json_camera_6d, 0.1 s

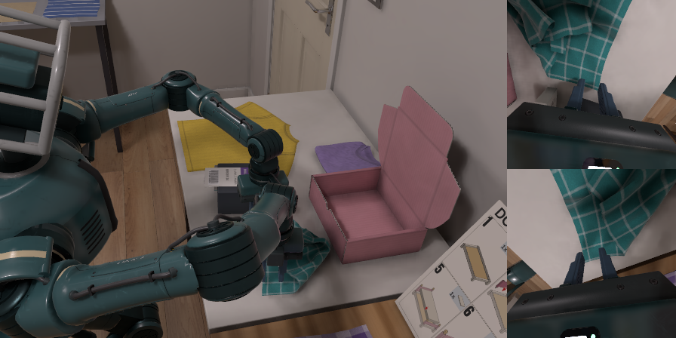R 39 225 1010, -3 80 60, 100 2 3, 28. L 17 116 1146, -4 80 60, -97 11 -21, 26. Base. Camera 830, 3 -79 -61
{"right": {"position": [0.039, 0.225, 1.010], "rotation": [-0.010, -0.604, 0.797, 0.999, 0.019, 0.027], "gripper": 0.028}, "left": {"position": [0.017, 0.116, 1.146], "rotation": [0.236, 0.594, -0.769, -0.971, 0.112, -0.212], "gripper": 0.026}, "base": [0.000, 0.000, 0.000]}

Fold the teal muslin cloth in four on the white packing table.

{"right": {"position": [0.039, 0.228, 1.011], "rotation": [-0.010, -0.605, 0.797, 0.999, 0.019, 0.027], "gripper": 0.028}, "left": {"position": [0.018, 0.118, 1.148], "rotation": [0.236, 0.594, -0.769, -0.971, 0.113, -0.212], "gripper": 0.026}, "base": [0.000, 0.000, 0.000]}
